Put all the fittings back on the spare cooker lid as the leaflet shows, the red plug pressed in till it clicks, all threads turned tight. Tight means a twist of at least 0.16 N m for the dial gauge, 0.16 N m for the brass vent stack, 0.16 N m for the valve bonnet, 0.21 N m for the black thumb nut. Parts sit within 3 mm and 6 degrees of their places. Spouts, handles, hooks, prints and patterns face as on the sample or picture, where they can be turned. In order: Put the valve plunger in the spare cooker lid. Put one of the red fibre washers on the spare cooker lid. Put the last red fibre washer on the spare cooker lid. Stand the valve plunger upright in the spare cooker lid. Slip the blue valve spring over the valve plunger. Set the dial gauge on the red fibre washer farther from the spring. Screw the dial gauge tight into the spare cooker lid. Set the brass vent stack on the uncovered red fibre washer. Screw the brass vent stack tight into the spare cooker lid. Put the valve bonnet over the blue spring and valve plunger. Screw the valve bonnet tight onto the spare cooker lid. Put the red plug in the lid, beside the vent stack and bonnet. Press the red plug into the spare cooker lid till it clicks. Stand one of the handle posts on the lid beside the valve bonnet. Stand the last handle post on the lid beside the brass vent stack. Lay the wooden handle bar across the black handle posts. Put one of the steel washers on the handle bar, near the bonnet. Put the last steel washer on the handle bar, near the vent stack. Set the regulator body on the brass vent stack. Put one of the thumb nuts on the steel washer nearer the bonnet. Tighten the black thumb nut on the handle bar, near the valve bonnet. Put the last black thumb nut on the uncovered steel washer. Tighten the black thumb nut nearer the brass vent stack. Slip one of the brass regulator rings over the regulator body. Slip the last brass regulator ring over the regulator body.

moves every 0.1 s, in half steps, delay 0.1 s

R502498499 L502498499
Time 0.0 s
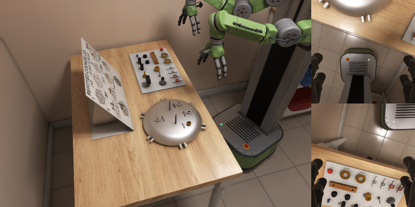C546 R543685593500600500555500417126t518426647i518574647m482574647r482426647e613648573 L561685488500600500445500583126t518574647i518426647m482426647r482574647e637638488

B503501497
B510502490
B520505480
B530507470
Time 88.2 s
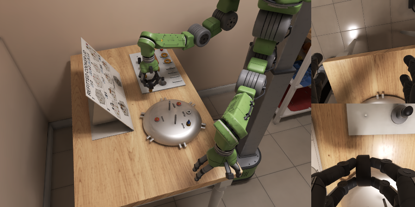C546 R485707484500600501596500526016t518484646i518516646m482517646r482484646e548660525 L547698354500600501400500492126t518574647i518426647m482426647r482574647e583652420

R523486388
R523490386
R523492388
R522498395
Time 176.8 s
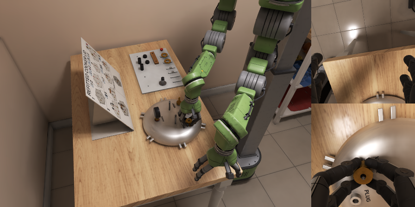C546 R531723434500600500400500507004t519490646i518511645m482511645r482490645e564657504 L547698354500600501400500492126t518574647i518426647m482426647r482574647e583653420

R500500502500614500500
R500500502500614500500
R500500502500614500500
R500500502500614500500
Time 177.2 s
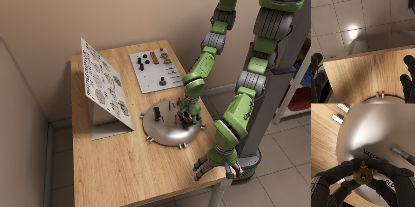C546 R531723434500600500440500580004t519491645i518511645m482510645r482490645e564660504 L547698354500600501400500492126t518574647i518426647m482426647r482574647e583653420

R500500502500612500500
R500500502500612500500
R500500502500614500500
R500500502500614500500
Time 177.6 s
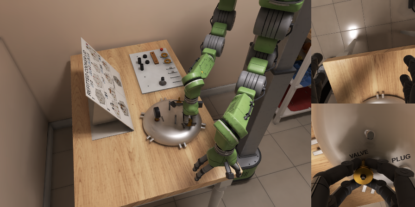C546 R531723434500600500521500598004t519491645i518511645m482511645r482490645e564663504 L547698354500600501400500492126t518574647i518426647m482426647r482574647e583653420

R500500502500614502500
R502500502500614502500
R502500502500614500500
R500500502500612500500
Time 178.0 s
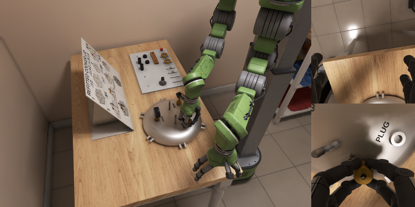C546 R531723434500600500588500548004t519491645i518511645m482510645r482491645e564665504 L547698354500600501400500492126t518574647i518426647m482426647r482574647e583653420

R500500502500612500500
R502500502498614500500
R502500502498614500500
R502500502500614500500
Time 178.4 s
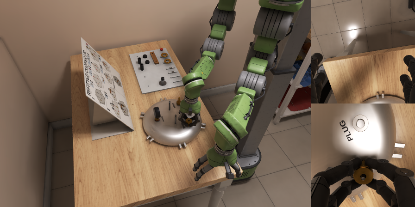C546 R531723434500600500594500465004t519491645i518511645m482510645r482491645e564667504 L547698354500600501400500492126t518574647i518426647m482426647r482574647e583653420

R502500502500614498500
R502500502500612500500
R502500502500612500500
R502500502500614500500
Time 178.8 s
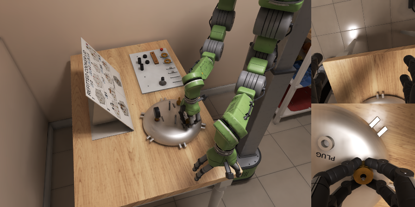C546 R531723434500600500536500407004t519491645i518511645m482510645r482491645e564669504 L547698354500600501400500492126t518574647i518426647m482426647r482574647e583653420

R500500502498614500500
R500500502498614500500
R500500502500614500500
R500500502500612500500
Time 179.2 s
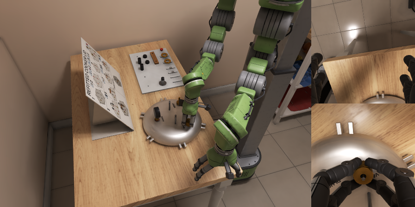C546 R531723434500600500452500412004t519491645i518511645m482510645r482491645e564670504 L547698354500600501400500492126t518574647i518426647m482426647r482574647e583653420

R500500502500588500500
R500500502500542500500
hold
hold
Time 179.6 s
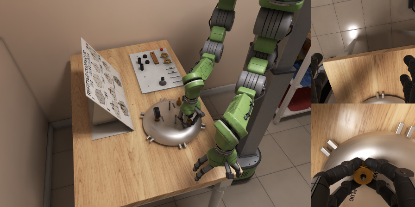C546 R531723434500600500416500446004t519491645i518511645m482510645r482491645e564670503 L547698354500600501400500492126t518574647i518426647m482426647r482574647e583653420

R500498502t499505498i500493497m500492497r500508497
R500498502498496500500t500502499i500497499m500497499r500503499
R500496502498494500500t500499500i500501500m500501500r500499500
R502494502500490500500t500499500i500501500r500499500
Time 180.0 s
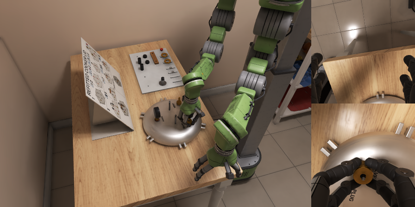C546 R531723434500600500417500444006t519490646i518512645m482511645r482489646e564671504 L547698354500600501400500492126t518574647i518426647m482426647r482574647e583653420

R502496502500480500500t500498500i500502500m500502500r500499500
R502496502500466500500t500498500i500502500m500503500r500498500
R502494502500434500500t500494500i500505500m500506500r500495499
R502492502500402500500t499492501i500507501m500508501r500494500
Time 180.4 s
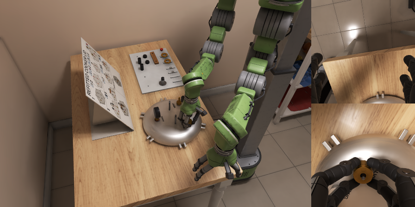C546 R531722434500600500437500422012t520487646i518515645m482514645r482486646e564670504 L547698354500600501400500493126t518574647i518426647m482426647r482574647e583653420

R500494502500386500500t499492500i500505501m500507501r500494500
R500494502500384500500t499497500i500502501m500503501r500497501
R502496502500384500500m500500501
R502498502500384500500
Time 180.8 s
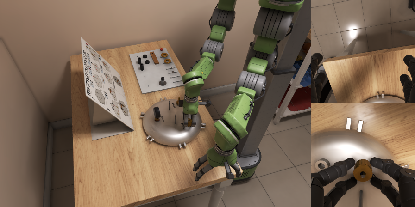C546 R531721434500600500519500402023t518480646i518519646m482520646r482481646e564668504 L547698354500600501400500492126t518574647i518426647m482426647r482574647e583653420

R501500504500384500500m500499500
R501502504500384500500
R502504502500384500500
R502504502498392500500
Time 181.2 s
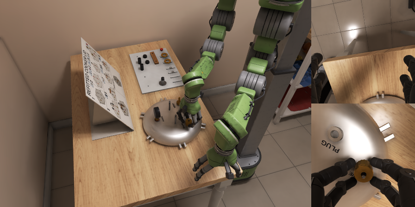C546 R531722434500600500587500451023t518481646i518519646m482519647r482481646e564667504 L547698354500600501400500492126t518574647i518426647m482426647r482574647e583653420

R502502502498432500500
R501502504500476502500
hold
R502498502500500500500
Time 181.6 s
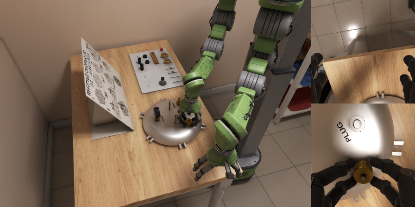C546 R531723434500600500598500480023t518481646i518519646m482519646r482481646e564667504 L547698354500600501400500492126t518574647i518426647m482426647r482574647e583653420

hold
Rt500502500i500497500m500497500r500502500
Rt500504500i500495500m500495500r500504500
Rr500504500
Rt500504500i500495500m500495500r500505500
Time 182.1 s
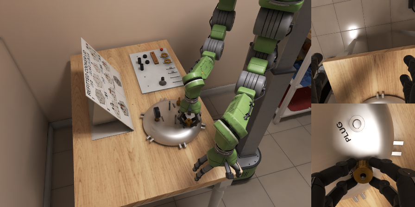C546 R531723434500600500598500480016t518484646i518515647m482515647r482484646e564667504 L547698354500600501400500492126t518574647i518426647m482426647r482574647e583653420

Rt500504500i500496500m500496500r500505500
hold
Rt500501500i500496499m500496499r500503499
Rt500505498i500490496m500490496r500508496
Rt500509496i500484493m500484493r500514494
Rt500510495i500484492m500484492r500514493
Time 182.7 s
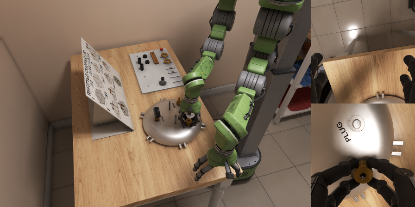C546 R531723434500600500598500480009t518487646i518512646m482512646r482488646e564667504 L547698354500600501400500492126t518574647i518426647m482426647r482574647e583653420

R500498502500508500500t500506498i500490496m500491496r500509497
R500500502500546500500t500505498r500508496
R500500502498586500500r500508497
R500500502500604500500i500490496m500491496r500509496
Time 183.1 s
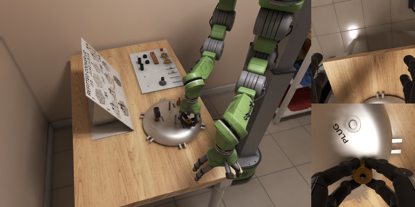C546 R531723434500600500591500457006t519488645i518510646m482510645r482490645e564668504 L547698354500600501400500492126t518574647i518426647m482426647r482574647e583653420

R500500502500602500500t499506497i500489495m500490495r500510495
R501500504500584500500t499507497i500488494m500488495r500512495
R501500504500564500500i500487494m500488495
R501500504500554500500r500512495
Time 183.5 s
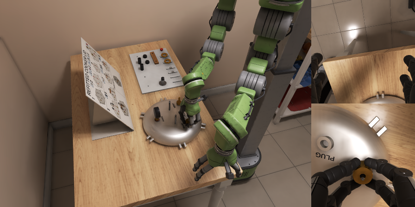C546 R531723434500600500543500410005t519489645i518510645m482509645r482490645e564669504 L547698354500600501400500492126t518574647i518426647m482426647r482574647e583653420

R503498504500550500500
R502498502500548500500m500488494
R502500502500544500500
R503500504498540500500
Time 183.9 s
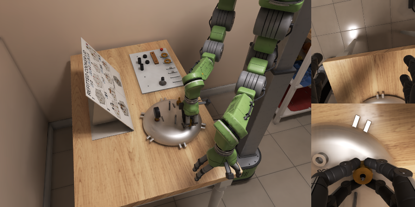C546 R531723434500600500507500400004t519489645i518509645m482509645r482491645e564669503 L547698354500600501400500492126t518574647i518426647m482426647r482574647e583653420

R503498504498538500500
R503498504500532500500
R502498502500526500500
R502498502500516500500
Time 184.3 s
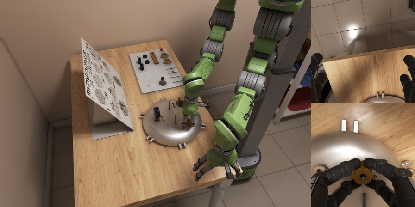C546 R531723434500600500482500402004t519489645i518509645m482509645r482491645e564670504 L547698354500600501400500492126t518574647i518426647m482426647r482574647e583653420

hold
Rt500508497i500487495m500486495r500512495
hold
Rt500506498i500490496m500490496r500510496
Rt500502499i500497498m500497498r500504498
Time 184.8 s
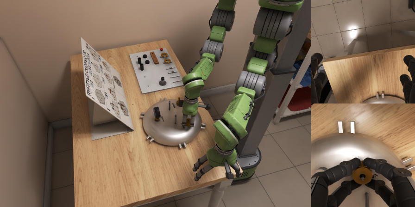C546 R531723434500600500478500402005t519488645i518509645m482510645r482490645e564670504 L547698354500600501400500492126t518574647i518426647m482426647r482574647e583653420

R503498504t500499500i500501500m500501500r500500499
R503496504t500498500i500502500m500502500r500499500
R503492504t500498500i500502500r500498500
R502478502t499497500i500503500m500502499r500497500
R501460506t499494500i500508500m500506499r500493500
R495444529t500490501i500513500m500512500r500487501
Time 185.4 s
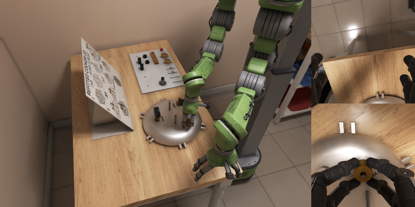C546 R531720434500600500477500403011t519485645i518513646m482513645r482487645e564669504 L547698354500600501400500492126t518574647i518426647m482426647r482574647e583653420

R486442559t500492501
R477456587t500495501i500507501r500493501
R470474607502498500500m500503501
R466488616502494500500t500499500
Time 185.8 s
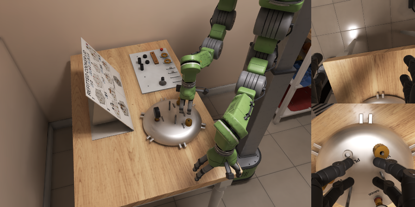C546 R527710448500600499477499403032t518477646i518524646m482524646r482476646e564670511 L547698354500600501400500492126t518574647i518426647m482426647r482574647e583653420

R464494618502492500500t500499500
R464498620502490500500
R466500620502488500500
R466502620502486500500
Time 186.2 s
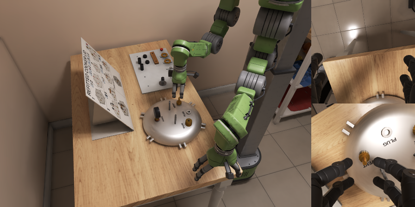C546 R520708473500600498484498401033t518476646i518524647m482525647r482476646e566673527 L547698354500600501400500492126t518574647i518426647m482426647r482574647e583653420

R466504620504486501500
R469508621504488501500
R471508623502488500500
R473510623502486500500
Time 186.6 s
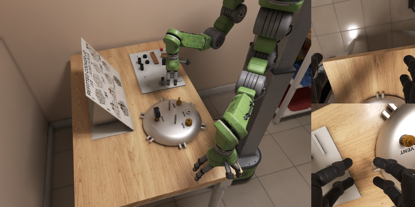C546 R512709502500600499495499400033t518476646i518524647m482525647r482476646e573673542 L547698354500600501400500492126t518574647i518426647m482426647r482574647e583653420

R473510621502486502500
R475510622502488502500
R479512624502488500500
R481514621502486500500
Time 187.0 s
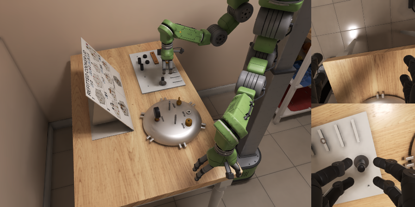C546 R506712528500600498504498400033t518476646i518524647m482525647r482476646e577673548 L547698354500600501400500492126t518574647i518426647m482426647r482574647e583653420

R483514621504486501500
R483516625504488501500
R485516624502488500500
R487516624502486500500
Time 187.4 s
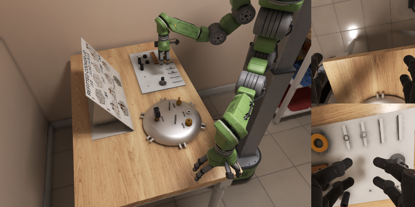C546 R502715553500600499514499401033t518476646i518524647m482525647r482476646e576672551 L547698354500600501400500492126t518574647i518426647m482426647r482574647e583653420

R487516624502486502500
R487518624502488502500
R489522624502490500500
R491524621502490500500
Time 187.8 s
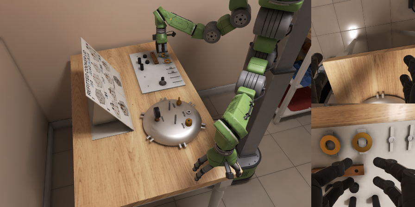C546 R499719580500600499523499403033t518476646i518524647m482525647r482476646e570672556 L547698354500600501400500492126t518574647i518426647m482426647r482574647e583653420

R491524619502492502500
R490526614
R489528601
R493528574
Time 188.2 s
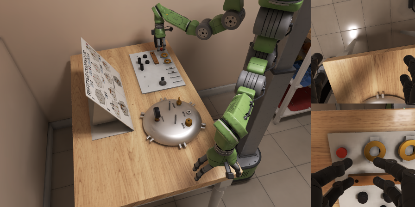C546 R497724603500600499526499403033t518476646i518524647m482525647r482476646e562672565 L547698354500600501400500492126t518574647i518426647m482426647r482574647e583653420

R496526545
R500516520
R501504506
hold
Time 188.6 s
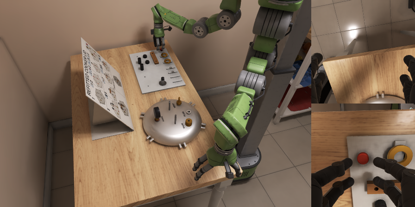C546 R496728609500600499526499403033t518476646i518524647m482525647r482476646e560672567 L547698355500600500400500492126t518574647i518426647m482426647r482574647e583653420

hold
hold
hold
R500510500e498516500
R500520500e498518500
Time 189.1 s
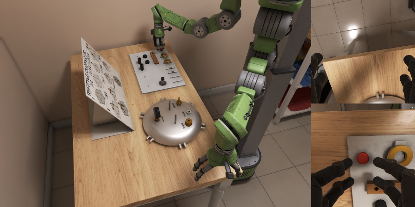C546 R496728609500600500526500403033t518476646i518524647m482525647r482476646e560673567 L547698355500600500400500493126t518574647i518426647m482426647r482574647e583654420

R500522500
R500516502
R504510501500498500500
hold
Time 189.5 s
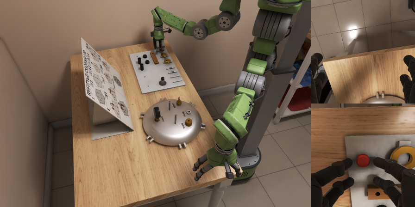C546 R496733609500600500526500403033t518476646i518524647m482525647r482476646e560675567 L547698354500600500400500492126t518574647i518426647m482426647r482574647e583654420

R502500500
hold
hold
hold
R502500500
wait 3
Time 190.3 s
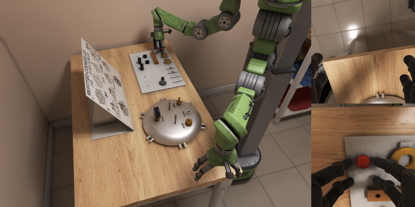C546 R496733609500600500527500404033t518476646i518524647m482525647r482476646e560675567 L547698354500600500400500492126t518574647i518426647m482426647r482574647e583654420

Rt500505500i500495500m500495500r500505500
Rt500510500m500490500r500509500
Rt500505500i500495500m500495500r500504500
Rt500505500i500495500m500495500r500504500
Ri500495500m500497500r500503500
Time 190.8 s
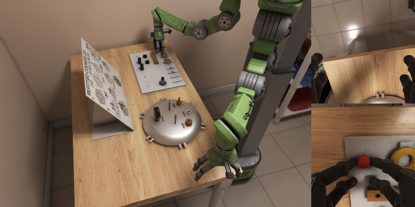C546 R496733609500600500527500404021t518483647i518519647m482518647r482482646e560675567 L547698355500600500400500492126t518574647i518426647m482426647r482574647e583654420

Rt500503499i500495499m500495499r500504499
Rt500509496i500487494m500488495r500512495
Rt500515493i500479490m500481491r500519491
Rt500516493i500478490m500482491r500518492
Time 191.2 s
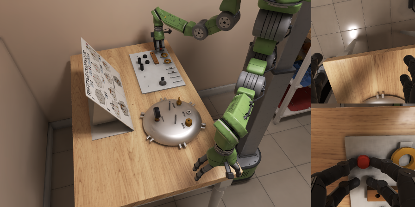C546 R496733609500600500527500404017t518484646i518517646m482507643r482493642e560675567 L547698355500600500400500492126t518574647i518426647m482426647r482574647e583654420

Rt500516493i500478490
Ri500478491
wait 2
R503480493
R507462481
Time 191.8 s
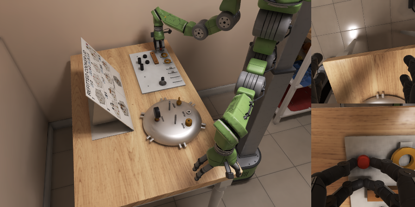C546 R496731608500600500527500404016t518485646i518517646m482506642r482494642e560675567 L547698355500600500400500492126t518574647i518426647m482426647r482574647e583654420

R509454448
R513454412
R513456392
R514460382
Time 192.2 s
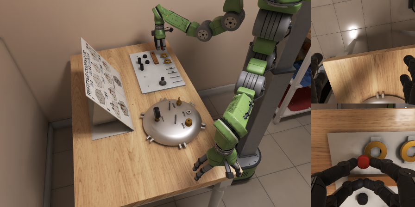C546 R498721592499600500527500404016t518485646i518517646m482506642r482494642e567674559 L547698355500600500400500492126t518574647i518426647m482426647r482574647e583654420

R513466378
R513470378
R515472378
R515474376
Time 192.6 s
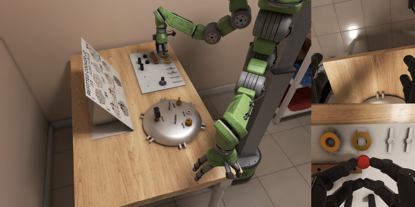C546 R501714565499600501527501404016t518485646i518517646m482506642r482494642e574673552 L547698354500600500400500492126t518574647i518426647m482426647r482574647e583654420

R517474375
R519476377
R521480376
R525480376
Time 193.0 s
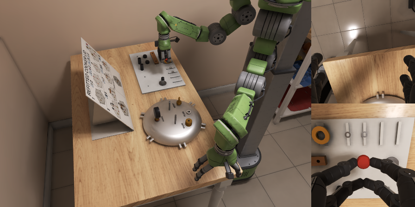C546 R504709538500600501527501404016t518485646i518517646m482506642r482494642e577672549 L547698354500600500400500492126t518574647i518426647m482426647r482574647e583654420

R527482377
R529484377
R533486376
R535488378
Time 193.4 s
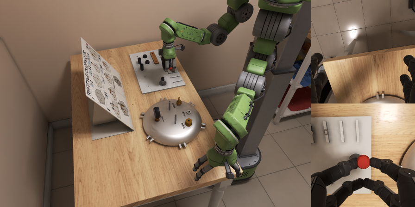C546 R511706511500600501527501404016t518485646i518517646m482506642r482494642e574671544 L547698354500600500400500492126t518574647i518426647m482426647r482574647e583654420

R537492378
R539496377
R542500379
R542506381
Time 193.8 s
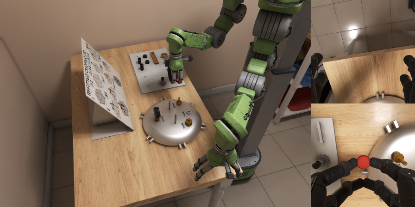C546 R519705484500600501527501404016t518485646i518517646m482506642r482494642e570670535 L547698354500600500400500492126t518574647i518426647m482426647r482574647e583654420

R542514381
R540522383
R535538396
R527552414
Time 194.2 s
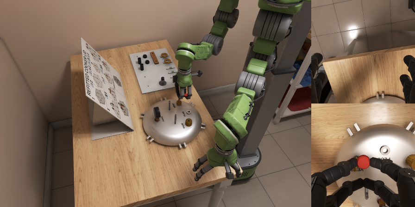C546 R527711460500600501527501404016t518485646i518517646m482506642r482494642e566674520 L547698354500600500400500492126t518574647i518426647m482426647r482574647e583654420

R517552446
R508544476
R503526495
R500506502498502500500
